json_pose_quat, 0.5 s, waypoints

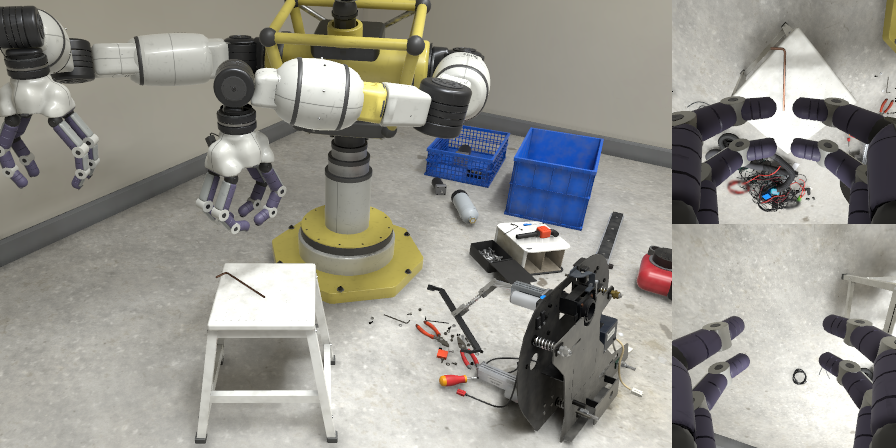R 781 -590 649, -1 0 -100, -16 99 0, 105, tips 29 -65 234, 29 65 235, -29 65 235, -29 -65 235. L 760 -131 556, 0 0 -100, -84 54 0, 18, tips 29 22 211, 29 -22 210, -29 -22 211, -29 22 210. Camera 1892 289 1221, -86 -15 -49, -18 98 2
{"right": {"position": [0.781, -0.590, 0.649], "rotation": [0.003, 0.082, -0.997, 0.000], "gripper": 0.105, "thumb": [0.029, -0.065, 0.234], "index": [0.029, 0.065, 0.235], "middle": [-0.029, 0.065, 0.235], "ring": [-0.029, -0.065, 0.235]}, "left": {"position": [0.760, -0.131, 0.556], "rotation": [0.002, 0.477, -0.879, 0.000], "gripper": 0.018, "thumb": [0.029, 0.022, 0.211], "index": [0.029, -0.022, 0.210], "middle": [-0.029, -0.022, 0.211], "ring": [-0.029, 0.022, 0.210]}}

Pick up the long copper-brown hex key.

{"right": {"position": [0.781, -0.590, 0.526], "rotation": [0.005, 0.083, -0.997, -0.001], "thumb": [0.029, -0.066, 0.234], "index": [0.029, 0.066, 0.235], "middle": [-0.029, 0.066, 0.235]}, "left": {"position": [0.760, -0.130, 0.433], "rotation": [0.004, 0.477, -0.879, -0.002], "index": [0.029, -0.021, 0.211], "middle": [-0.029, -0.021, 0.211], "ring": [-0.029, 0.022, 0.211]}}
